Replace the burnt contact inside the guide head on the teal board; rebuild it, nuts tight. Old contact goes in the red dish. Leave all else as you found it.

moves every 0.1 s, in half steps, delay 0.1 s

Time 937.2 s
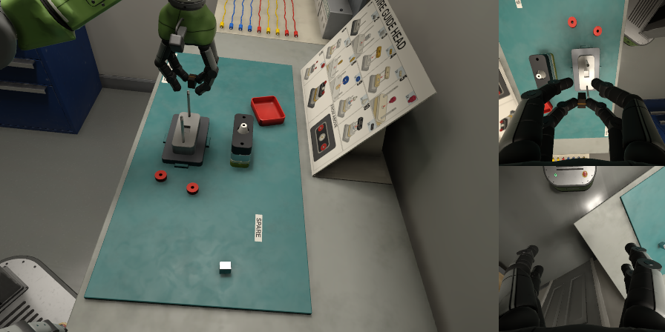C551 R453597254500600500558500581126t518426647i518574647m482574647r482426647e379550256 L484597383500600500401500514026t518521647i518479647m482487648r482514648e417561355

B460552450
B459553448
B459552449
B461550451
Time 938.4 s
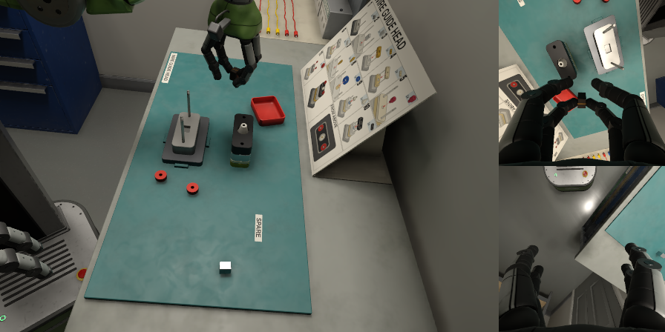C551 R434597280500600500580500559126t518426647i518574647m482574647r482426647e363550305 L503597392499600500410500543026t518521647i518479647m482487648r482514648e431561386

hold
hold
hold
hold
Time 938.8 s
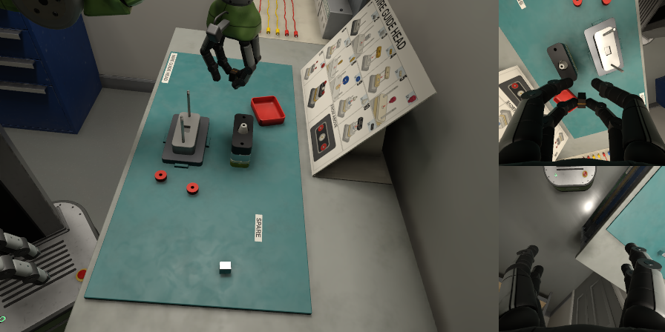C551 R434597278500600500580500559126t518426647i518574647m482574647r482426647e363550305 L503597391499600500410500543026t518521647i518479647m482487648r482514648e431561386

hold
hold
L498498500500502500500
L512510513500510500500
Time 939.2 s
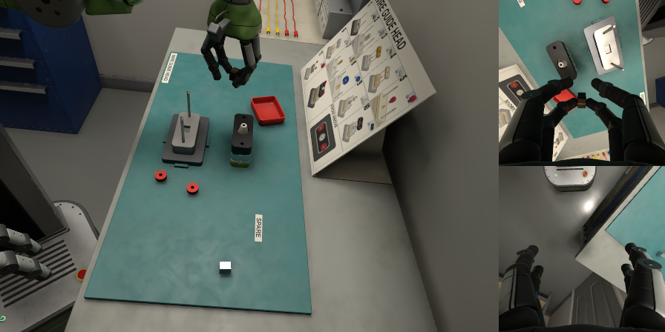C551 R434597279500600500580500560126t518426647i518574647m482574647r482426647e363550305 L503597391499600500410500543026t518521647i518479647m482487648r482514648e431561387

L528526529500522500500e527498511
R498498504 L545540541500538500500e536492516
L554548550500552498500e541490521
L558554552500560498500
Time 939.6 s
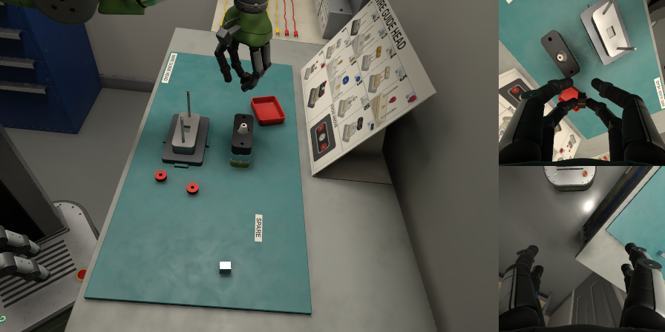C551 R434597279500600500580500560126t518426647i518574647m482574647r482426647e363550305 L511604398498600500421499561026t518521647i518479647m482487648r482514648e436560389

L558554552500562496500
L556554550500562496500
L552556546500558496500
L540550536500546496500
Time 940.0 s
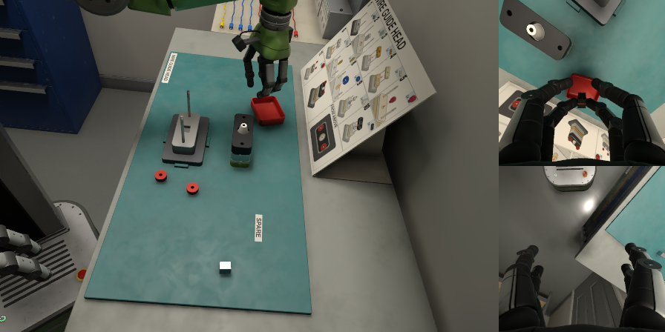C551 R434597279500600500580500560126t518426647i518574647m482574647r482426647e363551305 L524616408498600499455500589026t518521647i518479647m482487648r482514648e447557394

L525542525502532496500
L510522515502518496500
L501506506
hold
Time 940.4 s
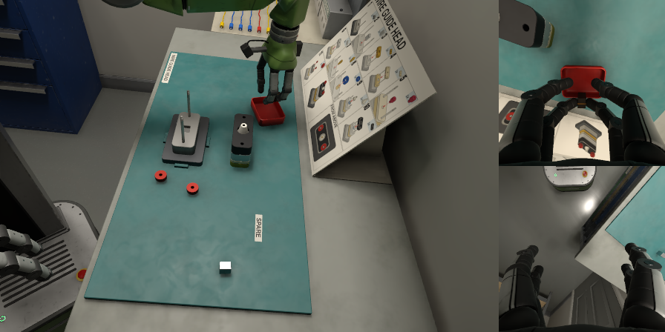C551 R434597279500600500580500560126t518426647i518574647m482574647r482426647e363551305 L529624413499600500473500596026t518521647i518479647m482487648r482514648e454555397

L496496498
hold
hold
L498512502
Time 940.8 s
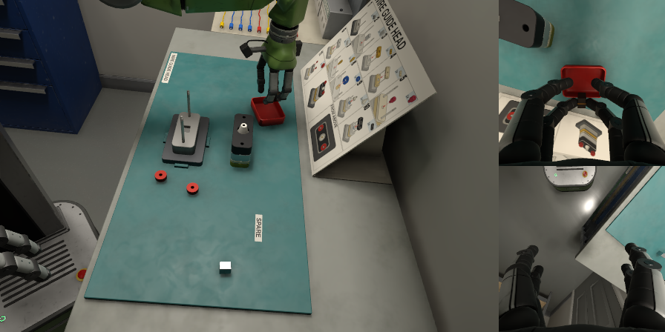C551 R434597279500600500580500559126t518426647i518574647m482574647r482426647e363551305 L529624413499600500473500596026t518521647i518479647m482487648r482514648e453555397

L498526504500498500500
L496538504
L496538502
L496534500
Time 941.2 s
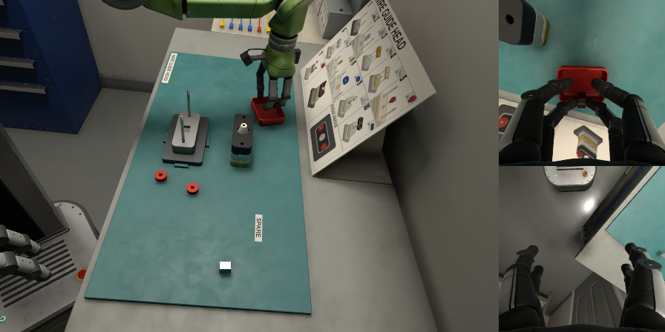C551 R434597279500600500580500560126t518426647i518574647m482574647r482426647e363551305 L529630413499600500473500596026t518521647i518479647m482487648r482514648e454556397

L496524498
L496512498
hold
hold
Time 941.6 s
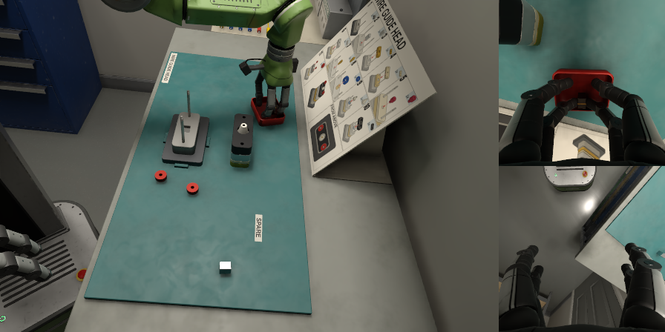C551 R434597279500600500580500560126t518426647i518574647m482574647r482426647e363551305 L529635413499600500472500596026t518521647i518479647m482487648r482514648e455557398

Lm500496500r500504500
hold
hold
Lm500496499r500503499
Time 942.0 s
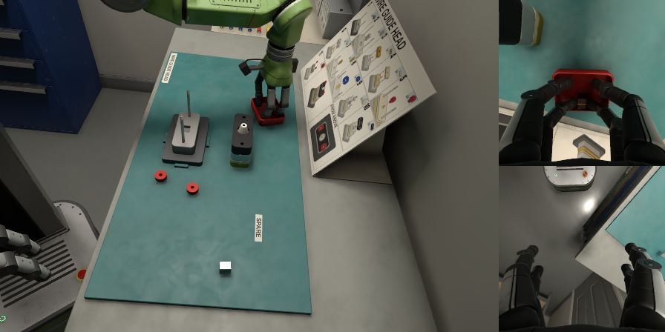C551 R434597279500600500580500560126t518426647i518574647m482574647r482426647e363551305 L529635413499600500472500596026t518521647i518479647m482484648r482517648e455557398

Lr500503499
Lm500496499r500504499
Lm500497500
hold
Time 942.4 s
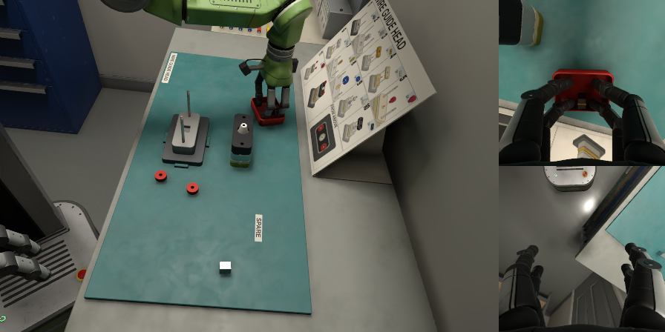C551 R434597279500600500580500560126t518426647i518574647m482574647r482426647e363551305 L529635413499600500472500596026t518521647i518479647m482480647r482520647e455557398

hold
L496470500
L496442496
L491426479500502500500
L483428454500504500500
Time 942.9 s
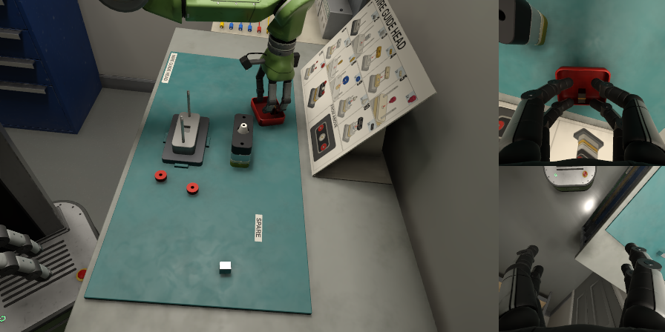C551 R434597279500600500580500560126t518426647i518574647m482574647r482426647e363550305 L529629413500600500472500596026t518521647i518479647m482479647r482521647e454557397

L478438428500506500500
L474454412500506502500
L473468403500506502500
L472476397
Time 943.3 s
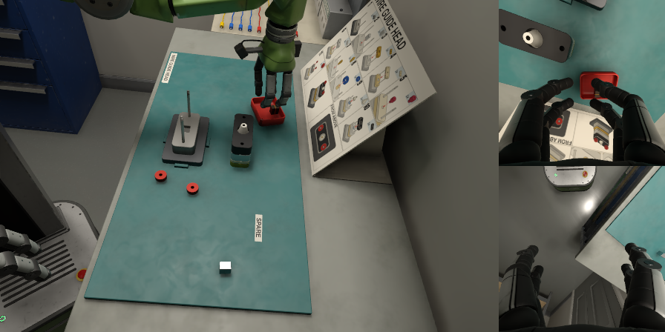C551 R434597279500600500580500559126t518426647i518574647m482574647r482426647e363550305 L526617400500600500476500597026t518521647i518479647m482479647r482521647e448558391

L470484395498504502500
L470490397498506502500
L470494397498506500500
L470496397498506500500
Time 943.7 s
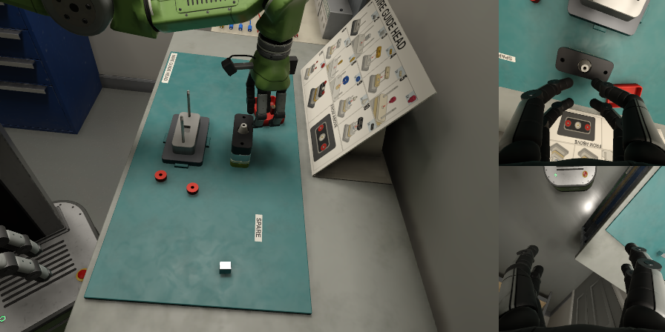C551 R434597279500600500580500560126t518426647i518574647m482574647r482426647e363550305 L520614378500600500479500598026t518521647i518479647m482479647r482521647e443561381

L468500395498506502500
L468502397500506502500
L470504399500506500500
L472506397
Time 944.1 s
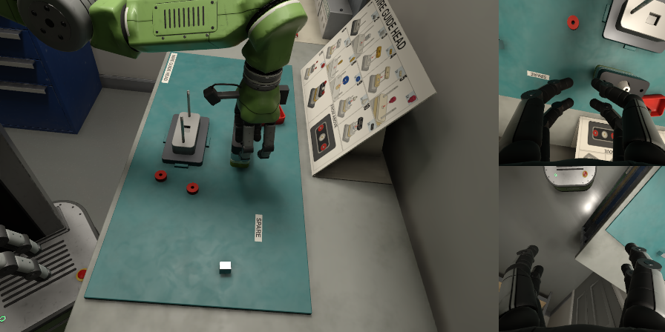C551 R434597279500600500580500559126t518426647i518574647m482574647r482426647e363550305 L514614356499600500484499599026t518521647i518479647m482479647r482521647e439562372

L470508397498504500500
L470510399498506500500
L470514399498506500500
L470516399498506500500
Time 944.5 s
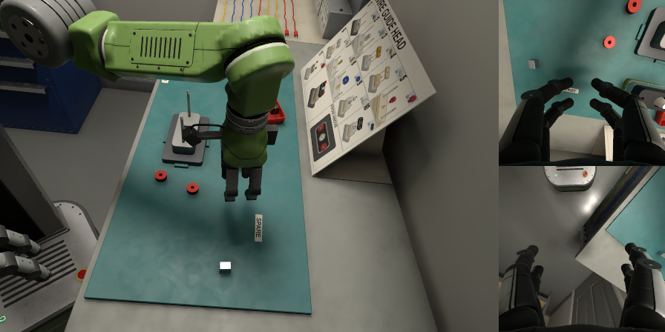C551 R434597279500600500580500560126t518426647i518574647m482574647r482426647e363550305 L508616334499600500487500599026t518521647i518479647m482479647r482521647e438564363

L470520401498506498500
L473524408498506498500
L477528426
L482526448498504500500
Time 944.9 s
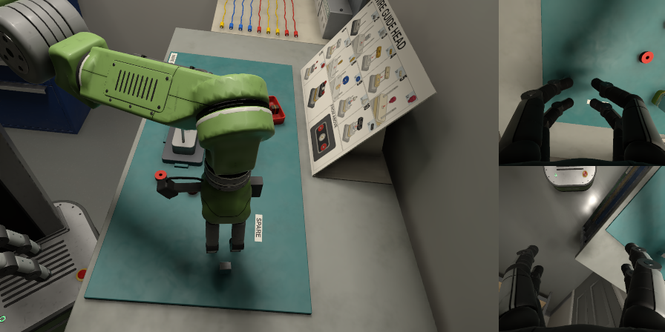C551 R434597279500600500580500560126t518426647i518574647m482574647r482426647e363550305 L503621313499600500491500600026t518521647i518479647m482479647r482521647e437564354

L489516475
hold
L498498502500500498500
hold
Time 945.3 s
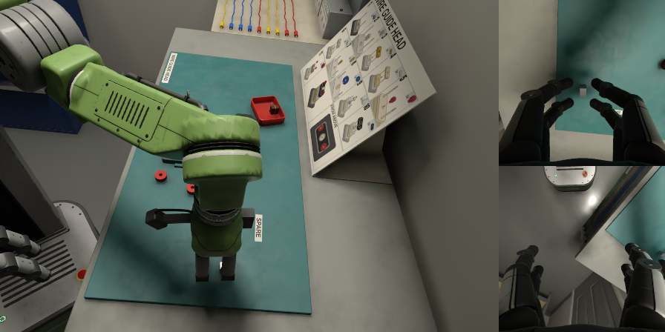C551 R434597279500600500580500560126t518426647i518574647m482574647r482426647e363550305 L501625306499600500493500600026t518521647i518479647m482479647r482521647e437564350

L496498500
L496500500
L498512502
L500524504
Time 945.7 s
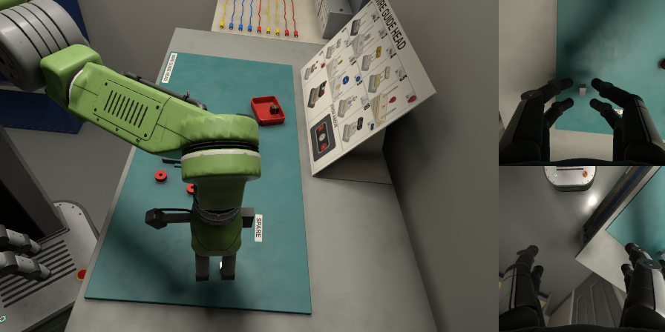C551 R434597279500600500580500560126t518426647i518574647m482574647r482426647e363550305 L501625306500600500493500600026t518521647i518479647m482479647r482521647e437564350

L500536504
L498540502
L496534502
L496524500
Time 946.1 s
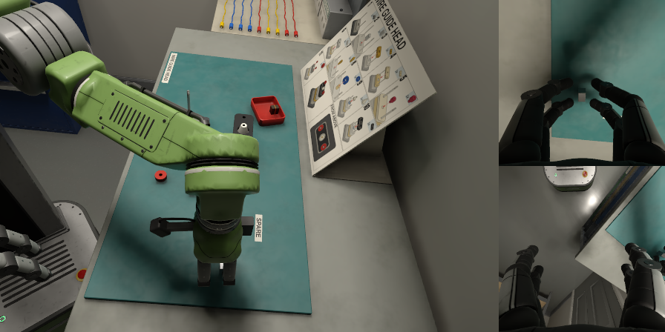C551 R434597279500600500580500559126t518426647i518574647m482574647r482426647e363550305 L501632307499600500493500600026t518521647i518479647m482479647r482521647e438565350

L496512500
hold
hold
hold
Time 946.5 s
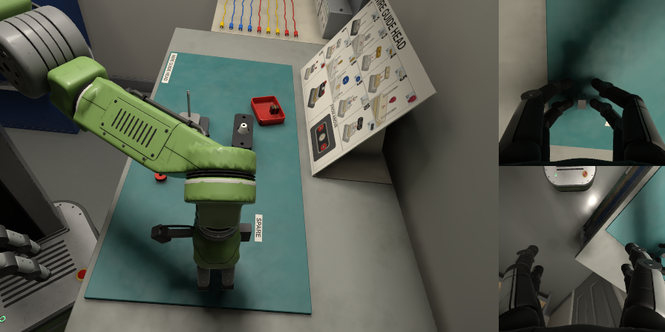C551 R434597279500600500580500560126t518426647i518574647m482574647r482426647e363550305 L501636307499600500493500600026t518521647i518479647m482479647r482521647e437566350

hold
Lm500503501r500496501
hold
Lm500504501
Lm500505500r500495500
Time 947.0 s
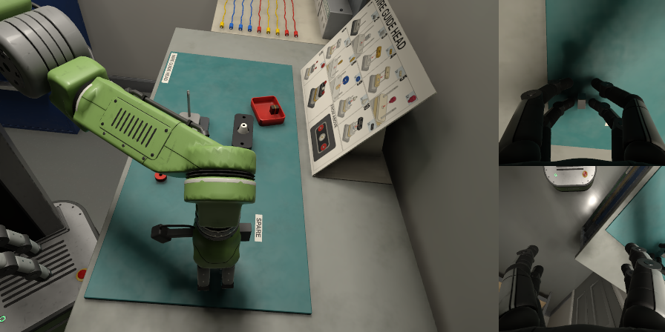C551 R434597279500600500580500560126t518426647i518574647m482574647r482426647e363550305 L501636307500600500493500600026t518521647i518479647m482481648r482518648e437566350

Lm500506499r500494499
Lm500507499r500494499
Lm500507499r500494499
Lm500507498r500494498
Lm500507497r500494498
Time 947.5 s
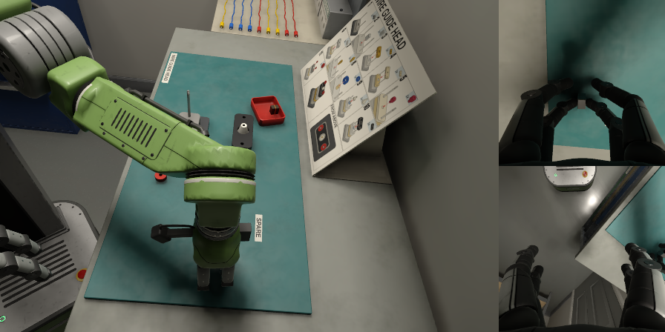C551 R434597279500600500580500560126t518426647i518574647m482574647r482426647e363550305 L501636307500600500493500600026t518521647i518479647m482487648r482514648e437566350

hold
hold
L497474506m500506498
L492450519
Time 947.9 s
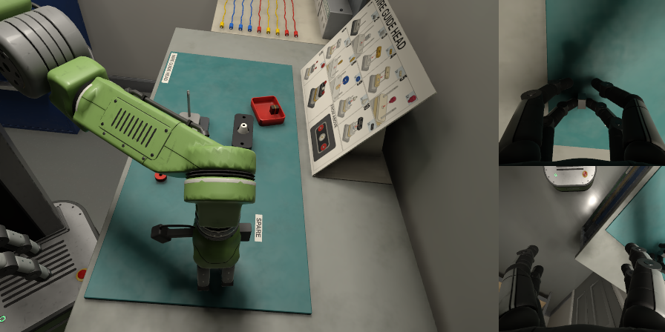C551 R434597279500600500580500559126t518426647i518574647m482574647r482426647e363550305 L501636307499600500493500600026t518521647i518479647m482487647r482514648e437566350

L485436542
L477434565
L473438580
L470444588
